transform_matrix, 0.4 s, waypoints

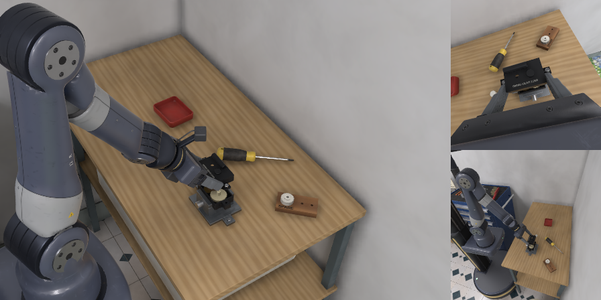R 438 36 125, 66 -7 -75, -10 -100 0, 78. Base. Camera -57 -607 997, 46 54 -70, 78 -62 4
matrix: 0.744 -0.097 0.661 0.438 -0.069 -0.995 -0.068 0.036 0.665 0.005 -0.747 0.125; gripper: 0.078
base: 0.000 0.000 0.000

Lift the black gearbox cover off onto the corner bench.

matrix: 0.634 -0.182 0.752 0.410 -0.052 -0.980 -0.192 0.097 0.772 0.082 -0.630 0.115; gripper: 0.073
base: 0.000 0.000 -0.001
